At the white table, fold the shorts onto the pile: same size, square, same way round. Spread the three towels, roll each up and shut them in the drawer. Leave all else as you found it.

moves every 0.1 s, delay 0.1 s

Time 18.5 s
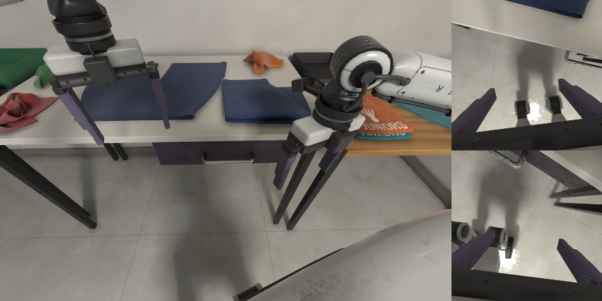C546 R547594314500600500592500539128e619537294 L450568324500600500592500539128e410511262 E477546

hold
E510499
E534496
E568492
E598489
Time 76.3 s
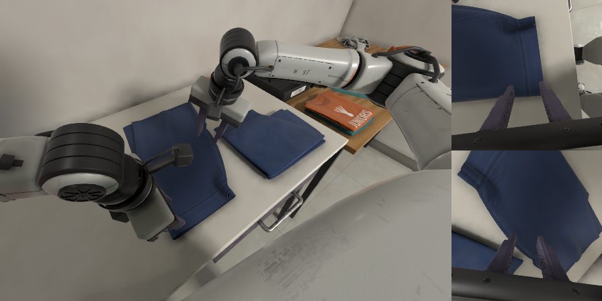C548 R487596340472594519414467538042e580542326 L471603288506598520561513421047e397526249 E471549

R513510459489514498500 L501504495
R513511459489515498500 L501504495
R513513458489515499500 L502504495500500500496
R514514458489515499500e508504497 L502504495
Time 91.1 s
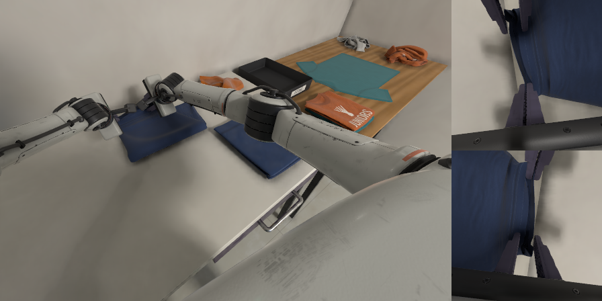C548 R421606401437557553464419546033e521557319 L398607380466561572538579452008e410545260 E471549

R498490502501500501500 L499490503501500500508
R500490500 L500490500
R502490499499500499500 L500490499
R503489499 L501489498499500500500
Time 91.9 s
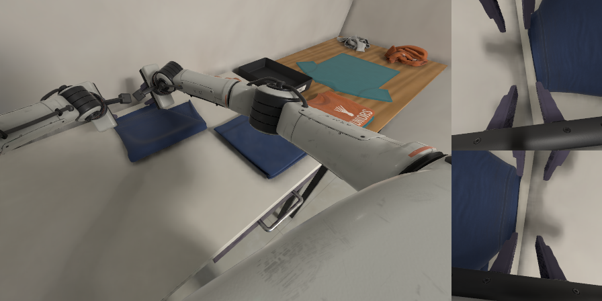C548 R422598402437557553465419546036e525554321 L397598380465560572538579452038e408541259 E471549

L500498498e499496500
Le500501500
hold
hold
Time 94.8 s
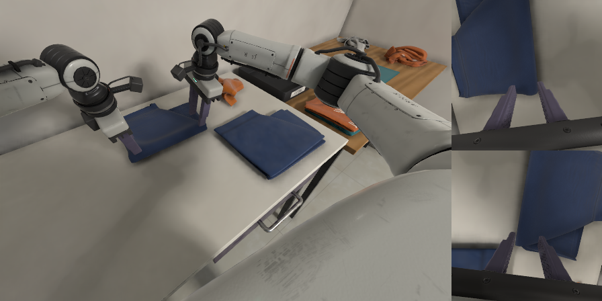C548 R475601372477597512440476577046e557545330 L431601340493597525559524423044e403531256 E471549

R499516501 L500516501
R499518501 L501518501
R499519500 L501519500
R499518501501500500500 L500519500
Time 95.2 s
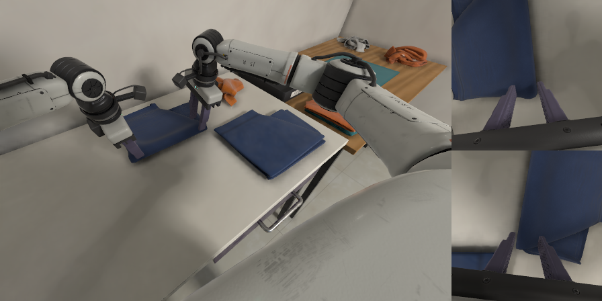C548 R475607372477597512440476577046e557547329 L431607341493597525559524423044e403534256 E471549

R499516500 L500516500
R499511500 L500510501
R500505500 L500505500
L500502500
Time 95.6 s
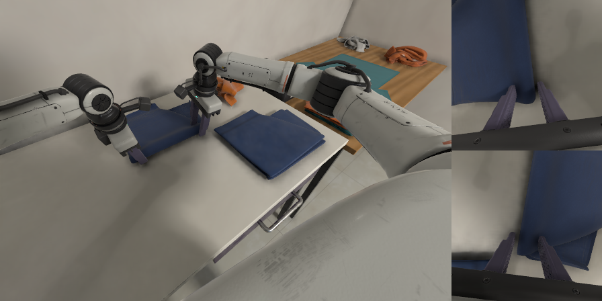C548 R474614372477596513440476577046e556550329 L431614341493597525559524423044e404538257 E471549

hold
hold
R500501500
L500501500
R500502501 L500502501
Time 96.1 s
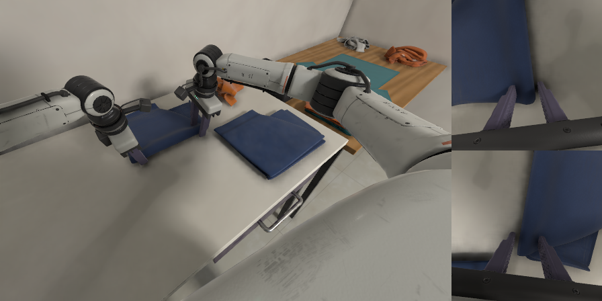C548 R474614372477596513440475577046e557550329 L431614341493596525559524423044e404538257 E471549

L499503501
R499502500 L499503501
hold
R499503500
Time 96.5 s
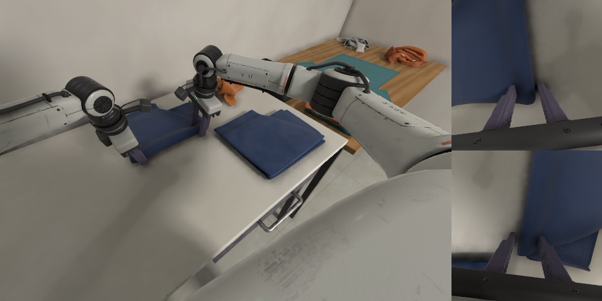C548 R474614373477596513440476577046e556551329 L431615341493597525559524423044e404539257 E471549

hold
R499503501500500500497 L499503501501500500497
R498503502501500501500 L498503503
R497502503502500502500 L497502504502500501500
R496502505503500503500 L496502505503500502500
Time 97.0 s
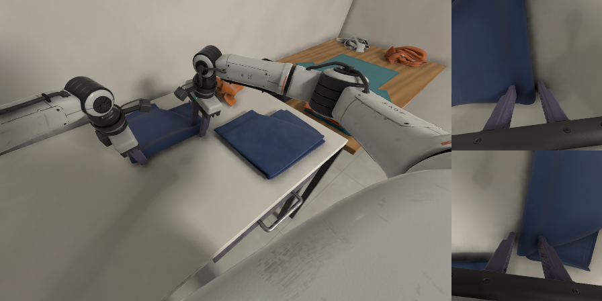C548 R474614373477596514441475576047e556551329 L431615342494596526559524423044e404539257 E471549

R496502505503500503497 L496502505504500503500
R497502504503500503500 L496502505504499503497
R496501504504500504497 L496502505504499503500
R496501505505500504500 L496502505505500504497
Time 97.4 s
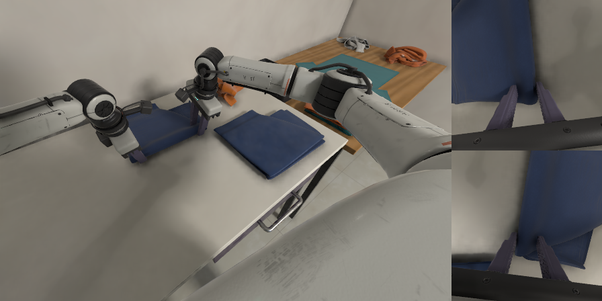C548 R473614374473595518442469575038e558551329 L430614343490595530559530425039e403538257 E471549

R497501505505500504497 L496501505506500504500
R497502504505500504500 L496501505506500504497
R497501504504500503497 L497502504504500503500
R498502503503500502500 L498502504503500502497
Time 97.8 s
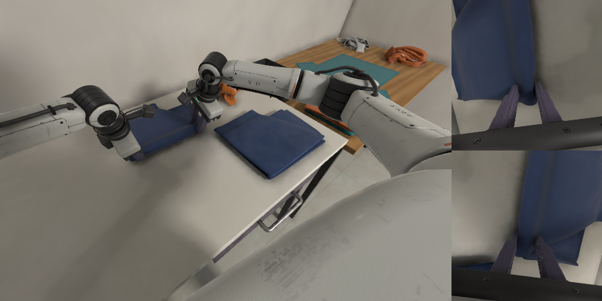C548 R472614376469592525444461573033e561552329 L429614344485592537557539427033e402538256 E471549

R499502502501500501497
L499502502501500500497
R499502502500500500497
L499502501500500500497
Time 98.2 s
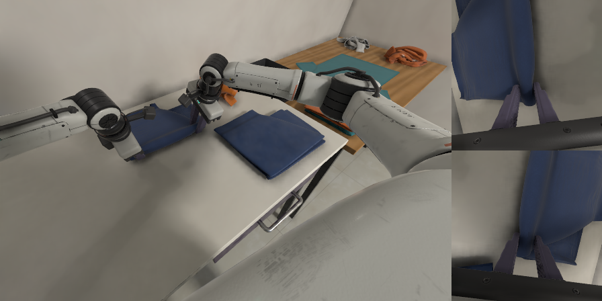C548 R472614376468591526444460572027e562553328 L429614344484591538556540428028e402538255 E471549

R499501501500500501497
L500501501500500500497
R500501501500500500497 L500502501
R500502501 L500502500500500500497
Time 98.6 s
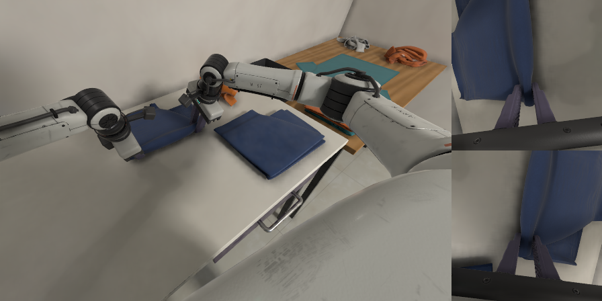C548 R472614376467591526444459572022e562553328 L429614344484591538556540428023e402538255 E471549

R500501501501500500497
R500502501 L500501501500500500497
R500502501500500500497 L500502501
L499502501500500500497
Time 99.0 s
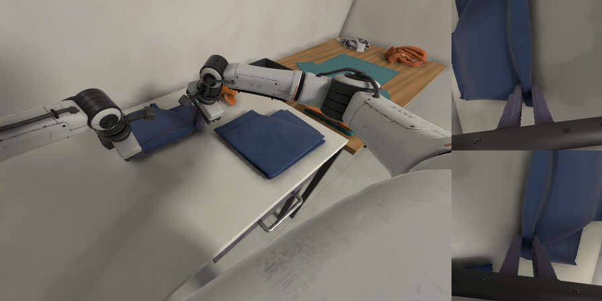C548 R472614376467591526444459572017e562553328 L429614345484591538556540428018e402538255 E471549

R499502501500500500497
L499502500500500500497
R499503501500500500497
L499503500500500500497
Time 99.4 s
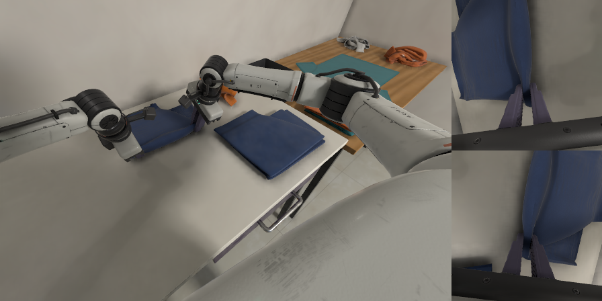C548 R471615376467591526444459572013e562553328 L429615345484591539556541428015e402538255 E471549

R499503501500500500497
L499503501499500500497
R500503501500500500497
hold
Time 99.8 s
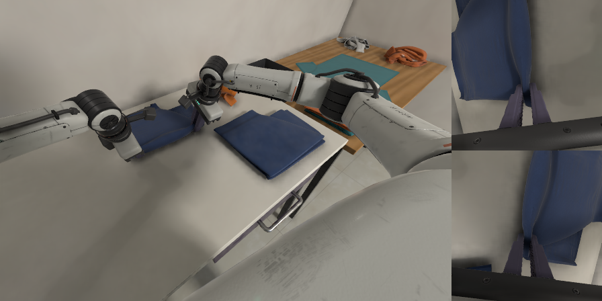C548 R471615376467591526444459572012e562553328 L428615345483591539556541428014e402538256 E471549

hold
R500504501 L500502500
hold
L499503500
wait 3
R499495502500500500500 L499495501500500500500
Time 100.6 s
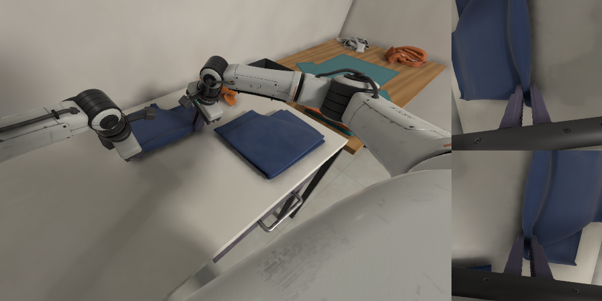C548 R471615376467590526444458572012e562553328 L428615345483591539556541428014e402538256 E471549

R499486503501500500500 L498485502501500501500
R498476503502500501497 L497476503502500502497
R498469503503500502500 L497469503503500503500
R498466503503500503500 L498466503504500503497
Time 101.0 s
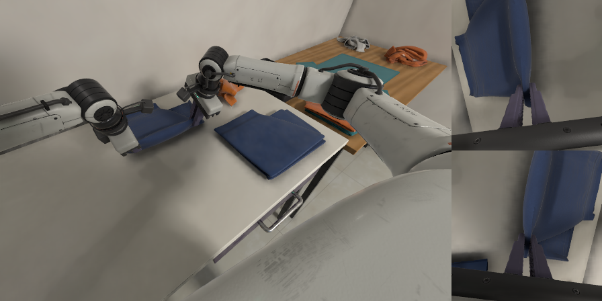C549 R471607377466590528445456571010e563551328 L428607345482589541555544429013e402535255 E471549

R497466504504500504500 L498467503504500503500
R497467503504500504500 L497467503505500504500e499481497
R497466504505500504497 L497466504505500504497
R497466504505500504500 L497467503505500504500
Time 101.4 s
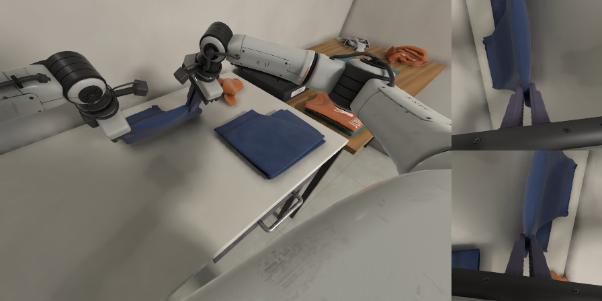C549 R469593378461586533447449568008e565546329 L427592347477585547552551432011e401528253 E471549

R497467504505500504500 L497467503505500504500
R497467503506500504500 L498467503505500504500
R498467503506500504500 L498466503505500504500
R499467502505500504500 L498467502505500504500
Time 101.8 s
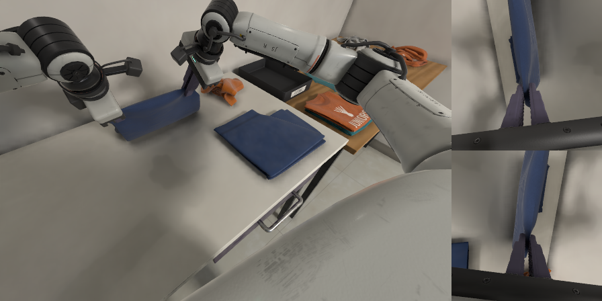C549 R468578380456580540451441564008e567542329 L426578348472580553549559436011e400521252 E471549

R500466501505500504500 L499467501506500504500e501482495
R500467500505499504500 L500467499506500504500
R501467499505499505500e508489499 L501467498505501504500
R502467498504499505500e509489498 L502467497505501503500
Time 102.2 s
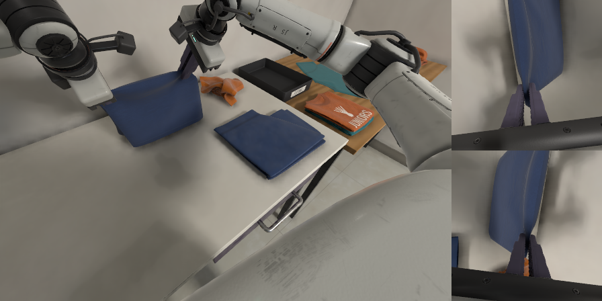C548 R468564380451574546454433559008e569539329 L425564348468574560545567441011e400515250 E471549

R503467497504499504500e509491498 L503467497505501503500
R503467496504499504500e508491498 L503467496505500503500
R503468496504499504500 L503468495505500503500
R503473496504500504500 L503474495505501503500
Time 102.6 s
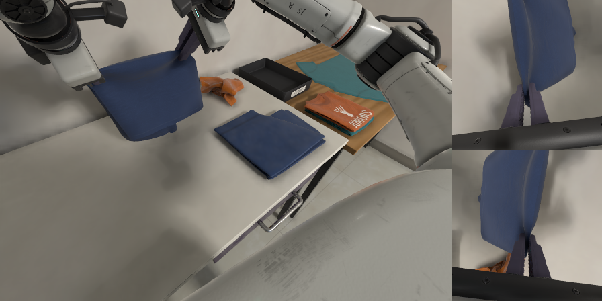C549 R469550379445568549458427554008e572534328 L427549347466568565542573446011e401508247 E471549

R503481496503500503500 L502481497
R502491498 L501490499502500501497
R501497500
hold
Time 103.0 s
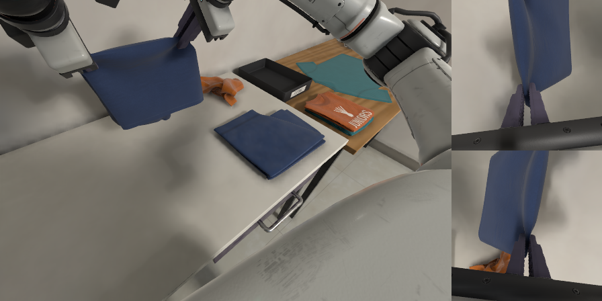C548 R470543378443565551460424552007e574532328 L428543346465564568539576449010e400505245 E471549

hold
L500500499
hold
hold
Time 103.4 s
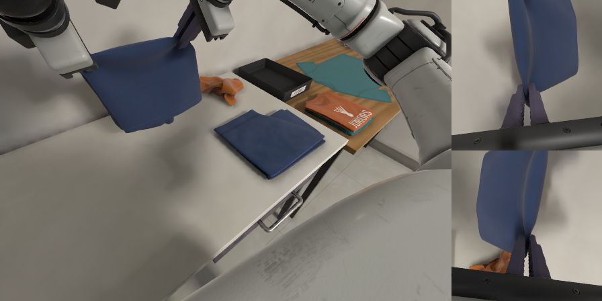C548 R470543378443565551460424552007e574532328 L428543346465564568539576449010e401505245 E471549

hold
hold
hold
R500499500
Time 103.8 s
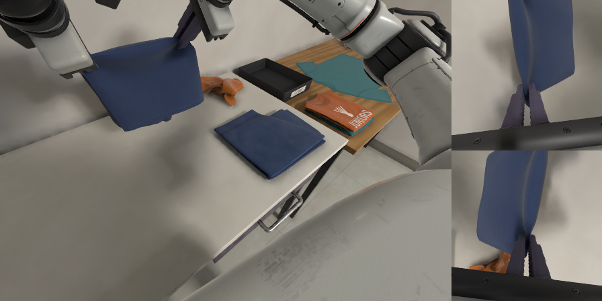C549 R470543378443565551460424552007e574532328 L428543346465564568539576449010e400505245 E471549

hold
hold
hold
hold
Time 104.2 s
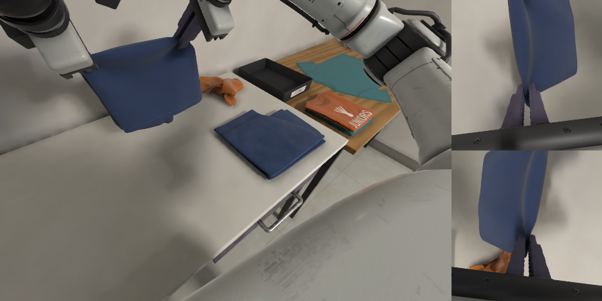C548 R470543378443565551460424552007e574532328 L428543346465564568540576449010e400505245 E471549

hold
hold
hold
hold
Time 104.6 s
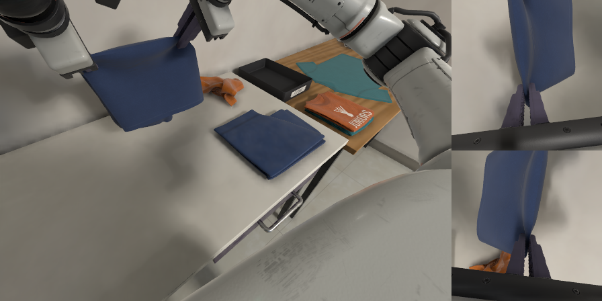C549 R470543378443565551460424552007e574532328 L428543346465564568539576449010e400505245 E471549

hold
hold
hold
hold
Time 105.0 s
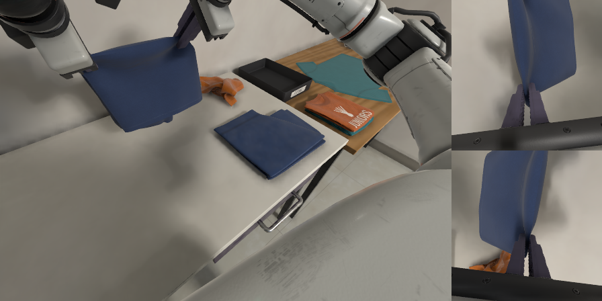C549 R470543378443565551460424552007e574532328 L428543346465564568539576449010e400505245 E471549

hold
hold
hold
hold
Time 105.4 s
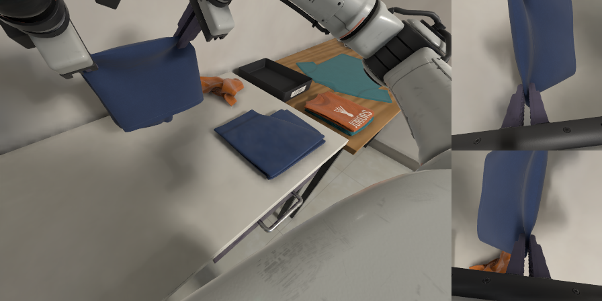C549 R470543378443565551460424552007e574532328 L428543346465564568539576449010e400505245 E471549

hold
hold
hold
hold
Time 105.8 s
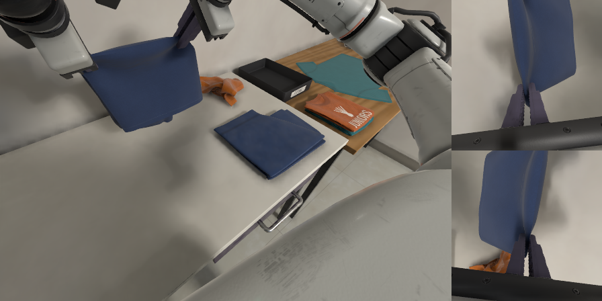C549 R470543378443565551460424552007e574532328 L428543346465564568539576449010e400505245 E471549

hold
hold
hold
hold
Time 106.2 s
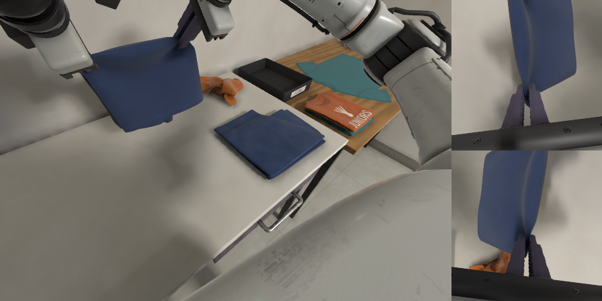C549 R470543378443565551460424552007e574532328 L428543346465564568539576449010e400505245 E471549

hold
hold
hold
hold
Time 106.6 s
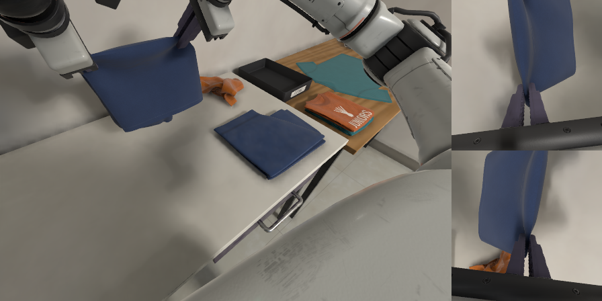C549 R470543378443565551460424552007e574532328 L428543346465564568539576449010e400505245 E471549

hold
hold
hold
hold
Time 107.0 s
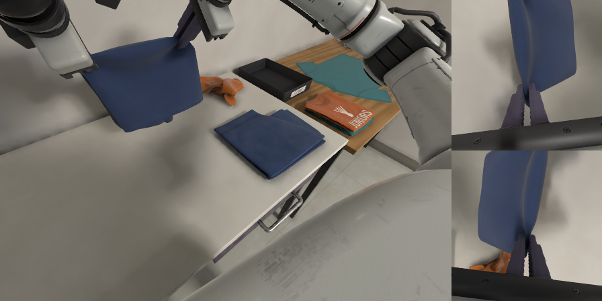C548 R470543378443565551460424552007e574532328 L428543346465564568539576449010e400505245 E471549

hold
hold
B500500493
B500500479
R502500501 B499500463
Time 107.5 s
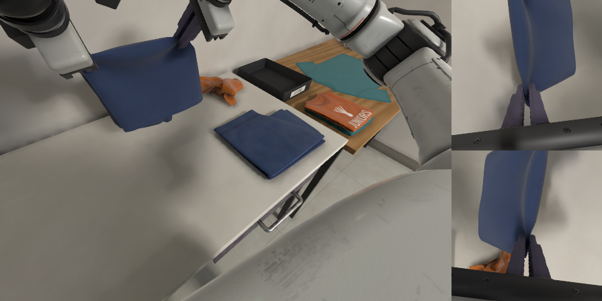C548 R470543378443565551460424552007e574532328 L428543346465564568540576449010e401505245 E471549

L502499501 B499500450
R503499500 B499500439
L501500500 B499500432
L501500500 B498500430
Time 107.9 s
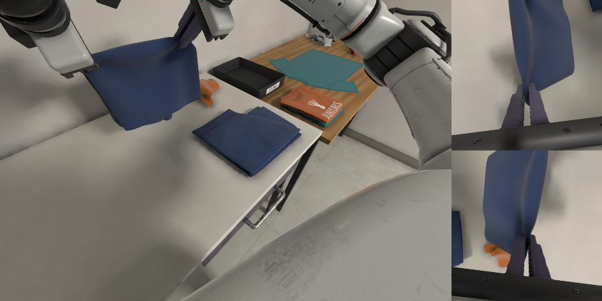C548 R470543378443565551460424551007e575532328 L428543346465564568540576449010e401505245 E471549

B498500431
B499500436
B499500444
B499500456
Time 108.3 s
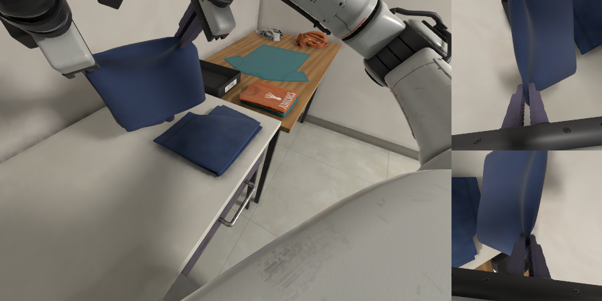C548 R470543378443564551460424551007e575532328 L428543346464564568540576449010e401505245 E471549

L499499499 B499500471
R499499499 L498499498 B500500487
R497500500
hold
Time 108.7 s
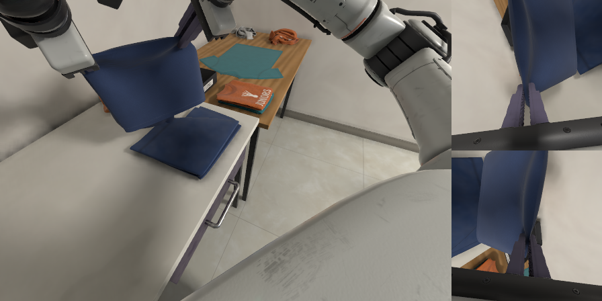C548 R470543378443564551460424551007e574532328 L428543346464564568539577449010e400505245 E471549

hold
hold
hold
hold
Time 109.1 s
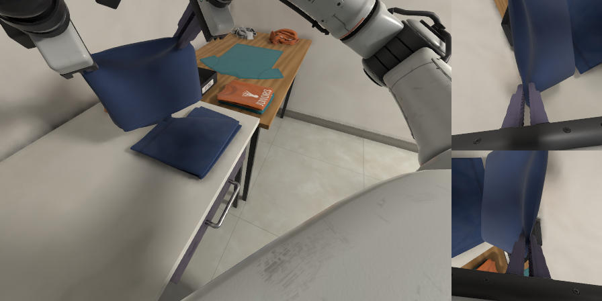C548 R470543378443565551460424551007e574532328 L428543346464564568540577449010e400505245 E471549

hold
hold
R500500500
E503499
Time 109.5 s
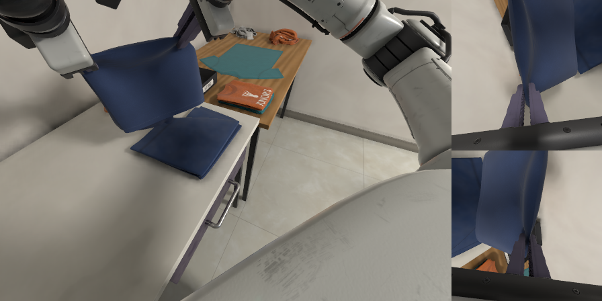C548 R470543378443565551460424551007e574532328 L428543346465564568540576449010e400505245 E471549

E519491
E541479
E557471
E552473
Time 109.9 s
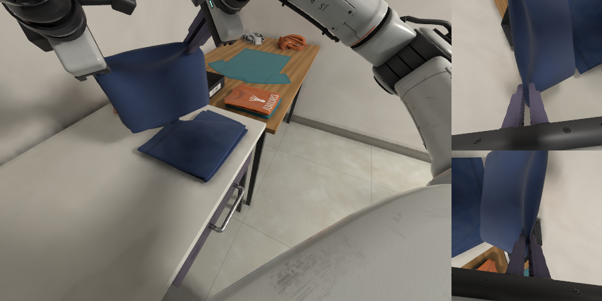C547 R480544379447565555463424554007e581533322 L436544350469564571536576447010e402506251 E475547

hold
hold
hold
hold
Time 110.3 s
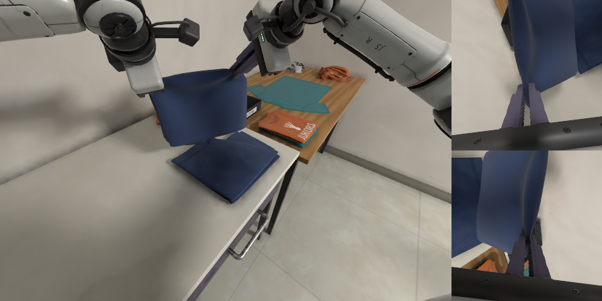C541 R507546380457565563473424559007e596535306 L458546359482564575526576441010e408508267 E485542

hold
hold
hold
hold
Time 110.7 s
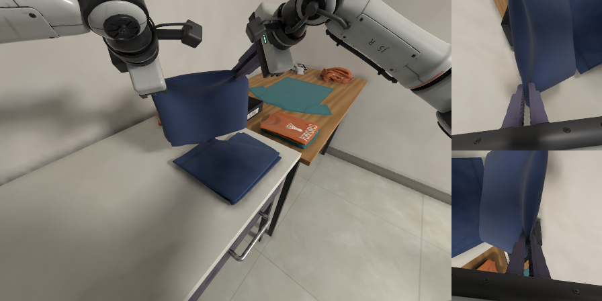C541 R507546380457565563474424560007e596535306 L459546359482564575526576441010e408508267 E486541

hold
hold
hold
hold
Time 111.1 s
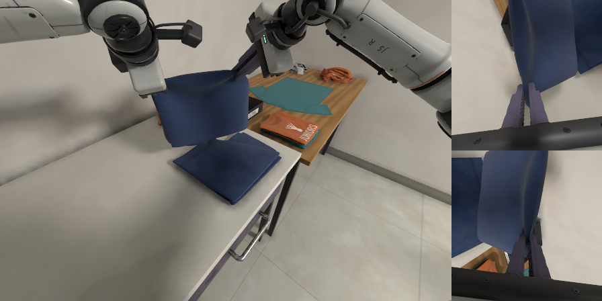C541 R507546380457565563474424560007e596535306 L459546359482564575526576441010e408508267 E486541

hold
R498500505500498500500 L501500501501498500500
R495500512501495500500 L501500502501495499500
R492501518502492500500 L502501503502493499500
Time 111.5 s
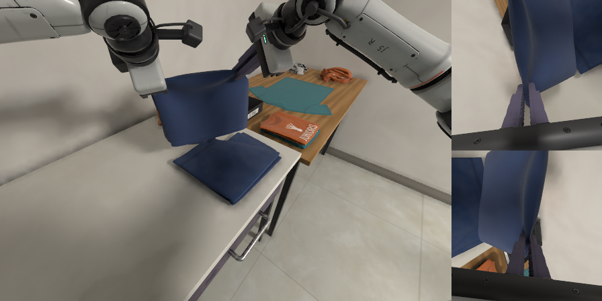C541 R507546380457565563473424559007e596535306 L459546359482563575527577442010e408508268 E486541

R490501520502490500500 L502501504502492499500
R490501521502490500500 L503501504502492499500
R490501522502490500500 L503501504503491499500
R490501523502490500500 L503501504503491499500
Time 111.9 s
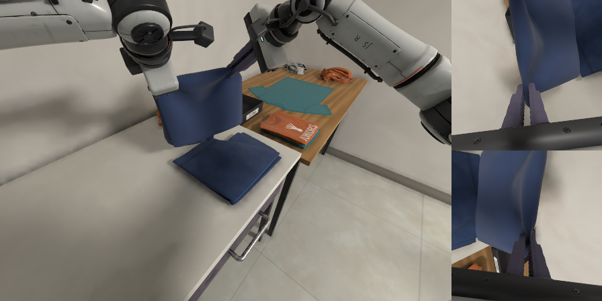C541 R503547389449564558465423553007e591536308 L460546361474562574534577447010e414508271 E486541

R490500522502490500500 L503501504502491499500
R490500522502490500500 L503502504502491499500
R490500522502490500500 L503502504502492499500
R492500518502492500500 L502501503502493499500
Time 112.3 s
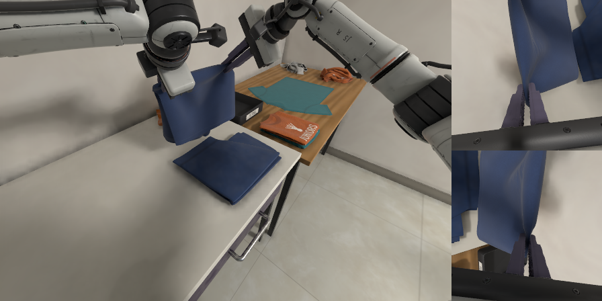C541 R498547400439563549456422545007e578536312 L461547363464560571543579456010e423509274 E486541

R495500513502495500500 L501500502502495499500
R498500507
L500499500
R501499501501500500500
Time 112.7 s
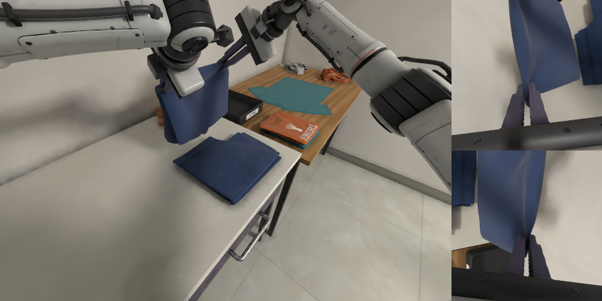C541 R496547404436562545453422541007e573535313 L462548364460559570547579460010e425509275 E486541

hold
hold
hold
hold
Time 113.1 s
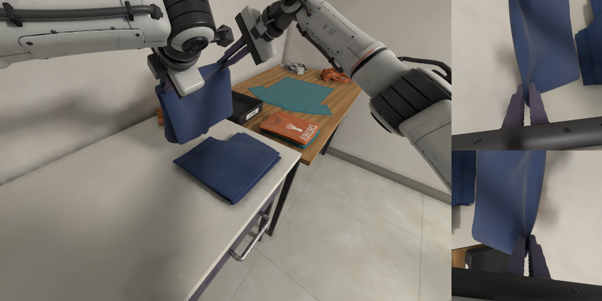C541 R496547404436562545453421540007e573535313 L462548364461559570547579460010e425509275 E486541

hold
hold
hold
hold
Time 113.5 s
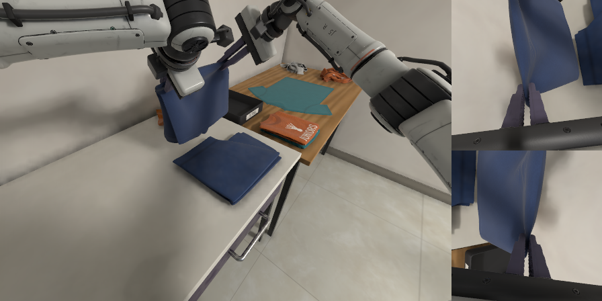C541 R496547404436562545453421540007e573535313 L462548364461559570547579460010e425509275 E486541

hold
hold
hold
hold
